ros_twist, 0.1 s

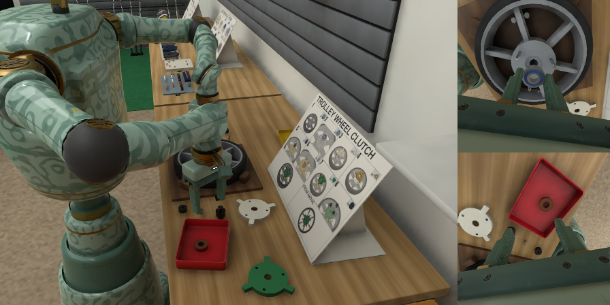R 408 -205 120, -1 0 -100, -70 -72 0, 66. L 375 123 113, 0 0 -100, 96 -26 0, 34. Base. Camera 504 -908 679, -6 86 -51, 100 6 -1

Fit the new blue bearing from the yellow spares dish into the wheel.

right_twist: {linear: {x: 0.170, y: 0.192, z: -0.063}, angular: {x: -0.01, y: 0.02, z: 0.15}}
right_gripper: {position: 0.082}
left_twist: {linear: {x: 0.002, y: -0.001, z: -0.102}, angular: {x: 0.00, y: 0.00, z: 0.00}}
left_gripper: {position: 0.024}
cmd_vel: {linear: {x: 0.000, y: 0.000}, angular: {z: 0.00}}
